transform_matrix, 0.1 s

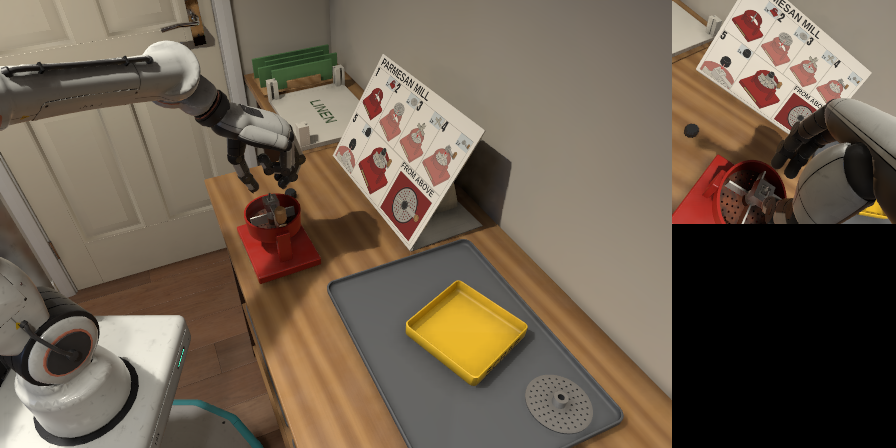R 350 366 193, -1 0 -100, 91 42 -1, 35, tips 21 38 177, 34 94 178, 8 94 178, -14 57 94, -30 55 85. Camera 528 -448 786, -4 75 -66, 100 2 -4
matrix: -0.419 0.908 -0.009 0.350 0.908 0.419 0.000 0.366 0.004 -0.008 -1.000 0.193; gripper: 0.035; thumb: 0.021 0.038 0.177; index: 0.034 0.094 0.178; middle: 0.008 0.094 0.178; ring: -0.014 0.057 0.094; little: -0.030 0.055 0.085

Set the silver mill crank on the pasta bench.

matrix: -0.419 0.908 -0.008 0.351 0.908 0.419 -0.009 0.365 -0.005 -0.011 -1.000 0.193; thumb: 0.022 0.038 0.177; index: 0.034 0.095 0.178; little: -0.030 0.055 0.084
